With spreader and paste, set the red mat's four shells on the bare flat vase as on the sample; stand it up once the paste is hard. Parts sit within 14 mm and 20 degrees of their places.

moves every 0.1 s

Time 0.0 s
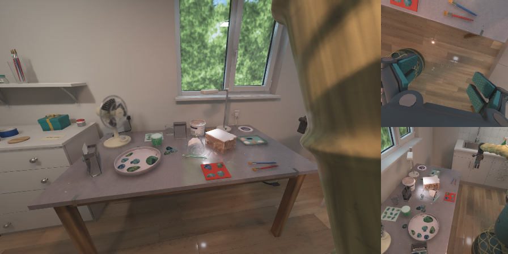C522 R614549350501600500599500511112e519468280 E493521

hold
R500498500
R500495500e500495500
R499490500e500490500
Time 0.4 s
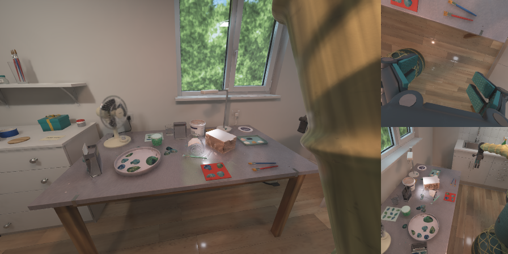C522 R614549350501600500599500511112e519468280 E493522

R499485500e500484500
R499481499e500481500
R500477499e500478499
R500473500e500478498
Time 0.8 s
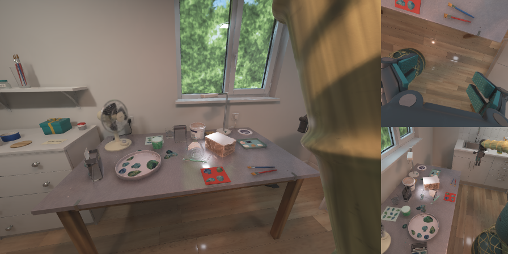C522 R614548350501600500599500511112e519469280 E493521

R500475500e500479499
R500477500e500479500
R499479500e500479500
R499480500e500479500
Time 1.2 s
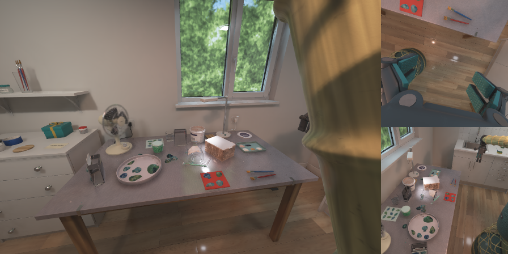C522 R614547350500600500599500511112e519469280 E493521

R500480500e500480500
R500480500e500480500
R500479500e500480500
R499480500e500479500
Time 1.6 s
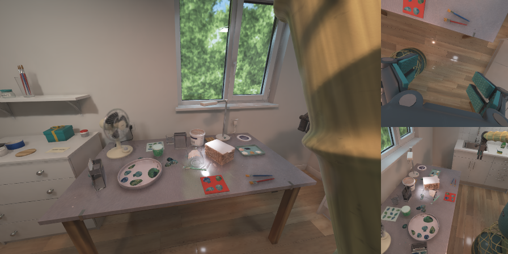C522 R614547350501600500599500511112e519469280 E493521

R499479499e500479500
R500479499e500479500
R500479500e500480500
R500480500e500480501
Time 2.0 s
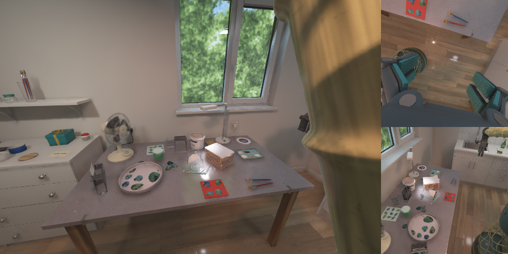C522 R614547350500600500599500511112e519468280 E493521

R499480500e500480500
R499480500e500479500
R500480500e500479500
R500479500e500479500
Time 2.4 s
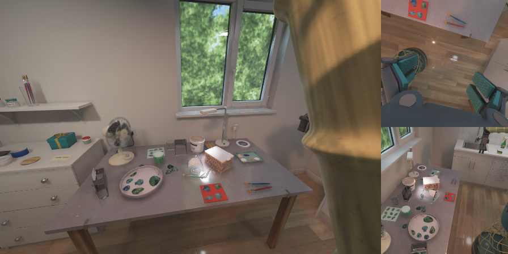C522 R614548350501600500599499511112e519469280 E493521

R500479500e500480500
R499479499e500480500
R499480499e500480500
R500480500e500480500
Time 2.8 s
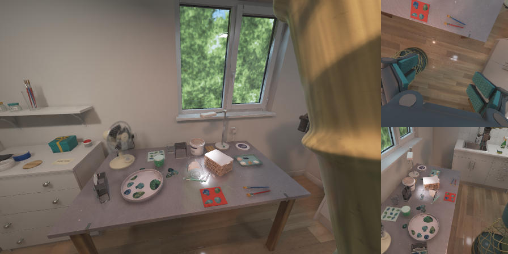C522 R614547350500600500599500511112e519469280 E493521

R500483500e500480501
R500488500e500482502
R499493500e500489502
hold
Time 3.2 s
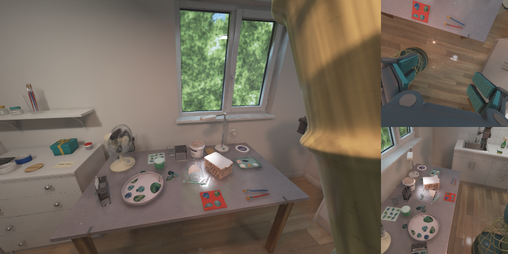C522 R614550350500600500599500511112e519468280 E493521

hold
E500501
E505514
E515538
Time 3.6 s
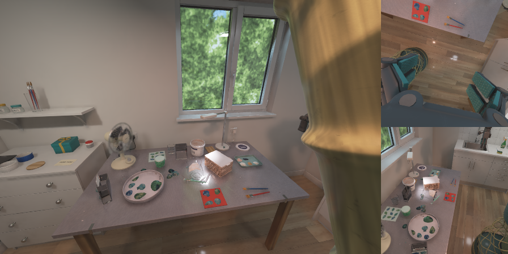C523 R614549349500600500599500511112e520468280 E493522

E525562
E529571
E523557
hold
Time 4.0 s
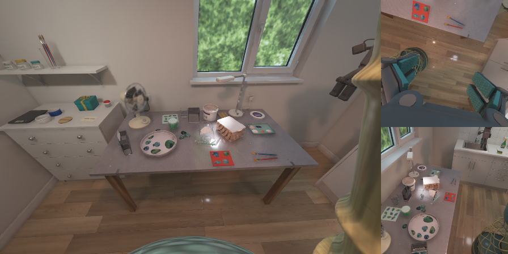C538 R627542337500600500600500500112e525461278 E499537

hold
hold
hold
hold
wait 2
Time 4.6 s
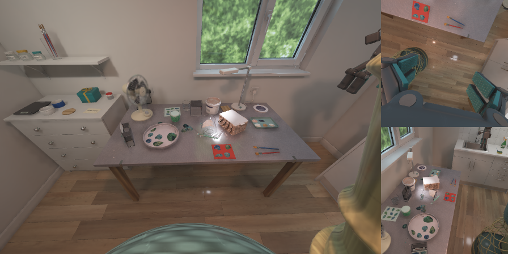C541 R629541335500600500600500498112e526460278 E500540

Re504497494
Re511492485
Re516490480
Re515491481
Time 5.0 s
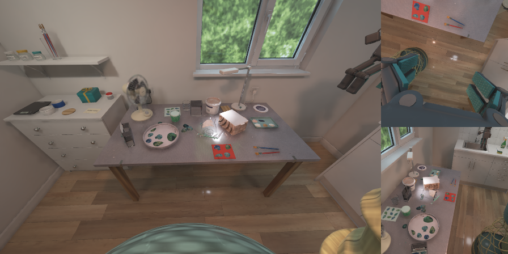C541 R629541335500600499600500498112e530457273 E500540

hold
hold
B500500501
B502500510
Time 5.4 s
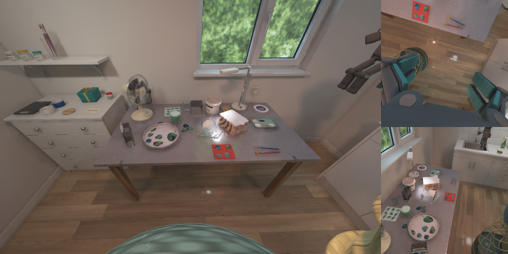C541 R629541335500600500600500498112e532456270 E500540

B506500524
R498500502 B511500540
R497500504 B514501553
R497500503 B516501564
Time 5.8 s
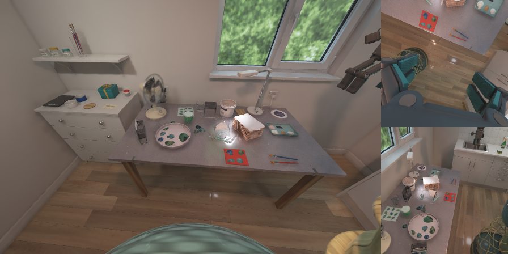C541 R629541335500600500600500498112e533456268 E500540

B518501568
R499499500 B519501571
B518501569
B516501562
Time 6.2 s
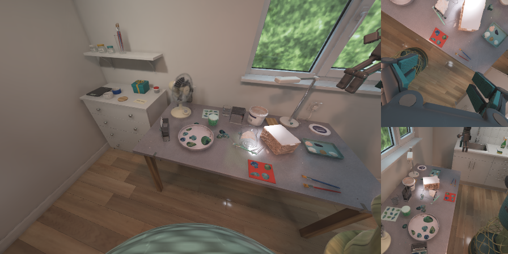C541 R629541336500600499600500498112e533456269 E500540

R499499498 B514501551
B510500537
R501499497 B506500521
hold
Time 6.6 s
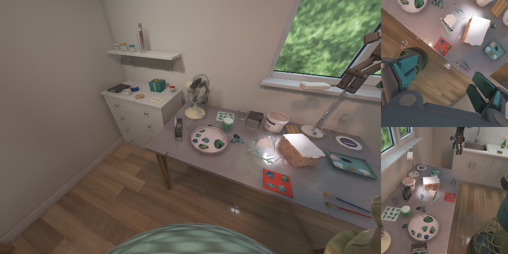C541 R629541335501600499600499498112e532456270 E500540

R502500497
hold
hold
hold
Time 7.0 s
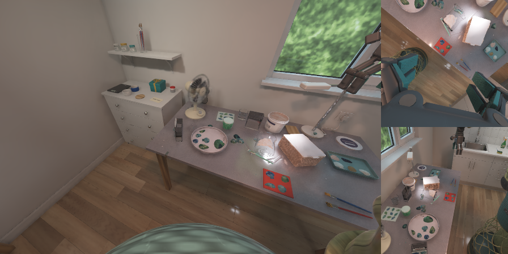C541 R629541335500600499600500498112e532456270 E500540

E493501
E471503
E442505
E419507
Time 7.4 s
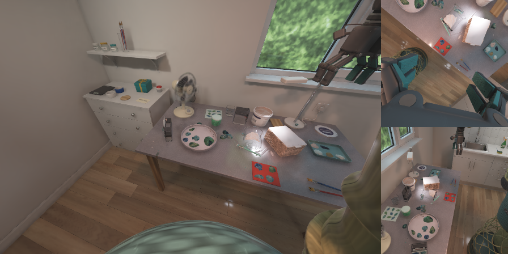C541 R612541353501600500599500513112e525455276 E492541

E415507
E435505
hold
hold
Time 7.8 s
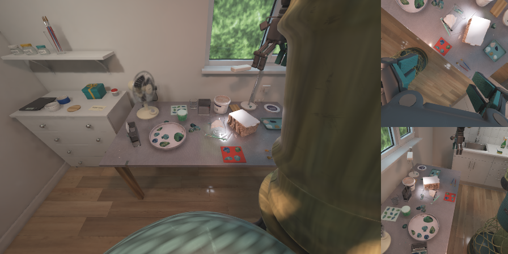C543 R574540380501600500592500538112e511455282 E477542

hold
hold
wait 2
R498500500500500500460
R490504499500499500460
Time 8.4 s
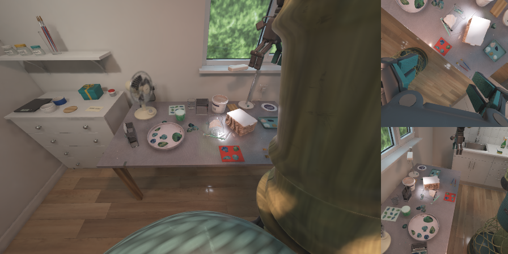C543 R572540381501600500592500539108e510455282 E476542

R480508498500499500460
R466514497501499500460
R455518495501498500460
R444523495501497501474e486500480
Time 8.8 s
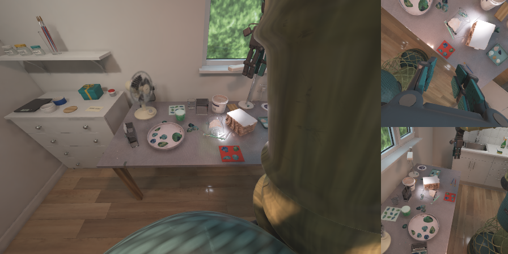C543 R562545380501600500591499540045e503456279 E476542

R437526494501497501500e501495476
R442524494501497501500e507494479
R466513496e506496488
R488503500
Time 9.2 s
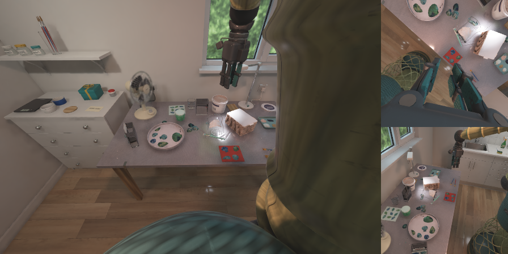C543 R538555378501600502590498544030e503455271 E476542

R499500501
hold
hold
hold
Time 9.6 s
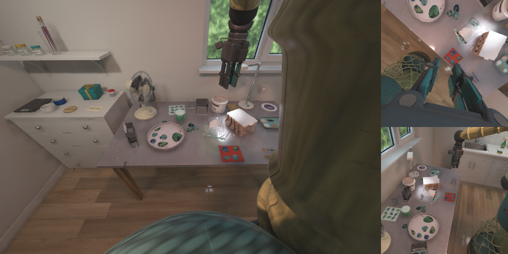C543 R537555379500600502590499544030e503455271 E476542

hold
R496508503
R491518508
R486531514
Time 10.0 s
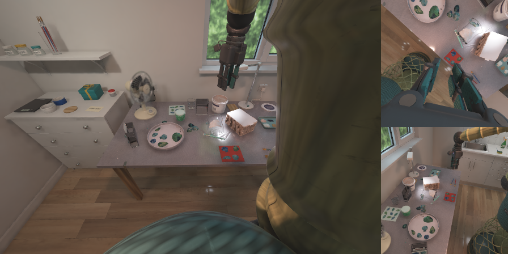C543 R535559380500600502590499544030e503455274 E476542

R481541519
R476550523e488513537
R473556525501500500500e485517542
R468558524e484520542
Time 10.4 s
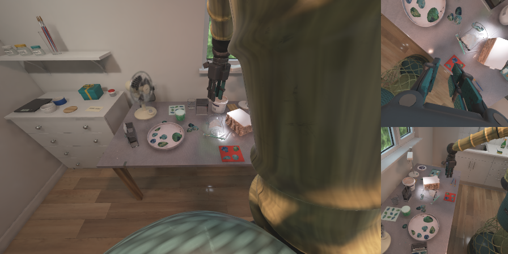C543 R526579390500600501590499545030e499461290 E476542

R464557522e483522539
R457552517501499501500e480522532
R450547512502498501500e486517525
R442540504502498501500e495511518
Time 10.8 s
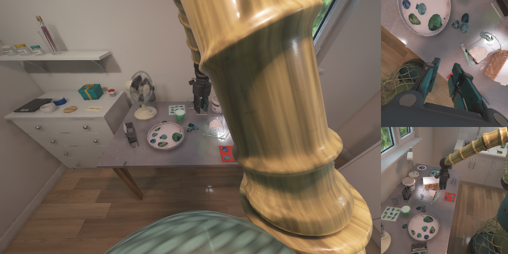C543 R509602398500600502589499546030e491470304 E476542

R438531498502498501500e497507511
R434522492503497501500e496504504
R431517487503496501500e496502500
R430513484502496501500e496502500
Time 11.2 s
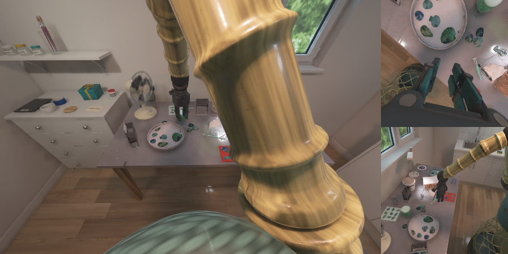C543 R481614396500600505587498549030e489473307 E476542

R430512484502496502500e494504501
R431511484502496502500e496505504
R431511483502496502500e495507507
R431510484502496502500e494509510
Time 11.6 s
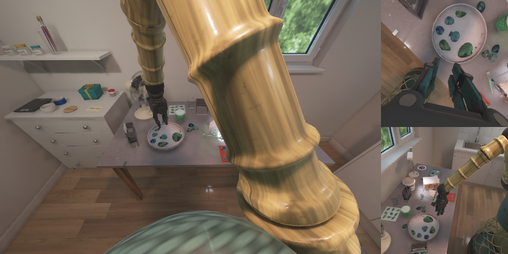C543 R452619389499600507584497554030e485475308 E476542

R431511483501496501500e490512511
R431511484501496501500e489515513
R431512484502496502500e489517517
R431512483502497502500e486520516
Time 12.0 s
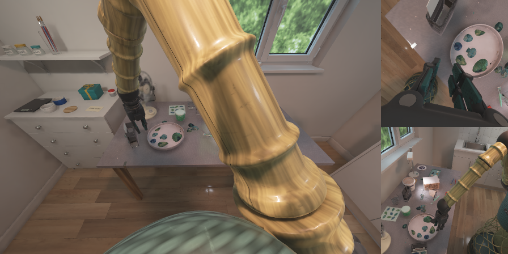C543 R422625383497600510581496559030e480482314 E476542

R432512483501497502500e484523517
R431512483501496501500e485527521
R431512484502496501500e486531524
R433512485502496502500e485535525
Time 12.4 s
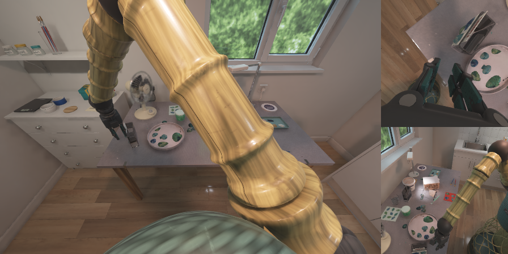C543 R393630376496599511577496563030e472494322 E476542

R433512485502496502500e483539526
R433511485502496501500e481544525
R435512485502497501500e477548520
R442511487502497502500e480547517
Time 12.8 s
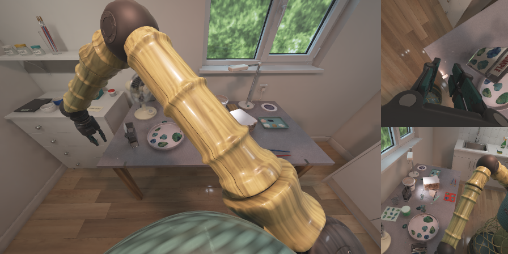C543 R364635370495599514574495567030e464512332 E476542

R451509489e483545515
R466506493501498501500e488535512
R478505495501498501500e491521504
R488502497
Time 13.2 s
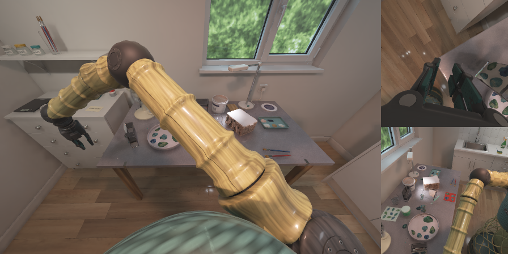C543 R348638367493599515572495569030e458528336 E476542

hold
hold
hold
hold
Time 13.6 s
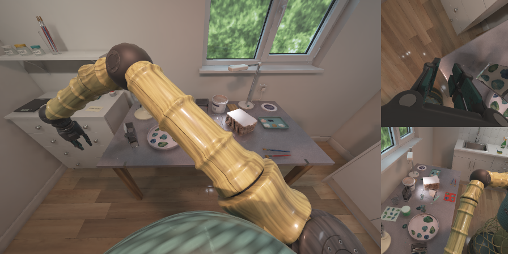C543 R347638366493599515572495570030e457528336 E476542

hold
R509497501500499500500
R521493502500498500500
R535487504499496500500
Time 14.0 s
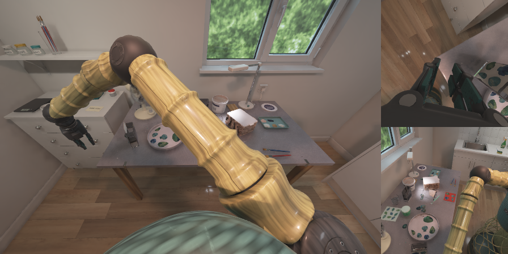C543 R353637367492599515570495571030e460524337 E476542

R547483505499495499500e539469516
R557480506499494499500e548466518
R564478506499493498500e555464517
R567476506498492498500
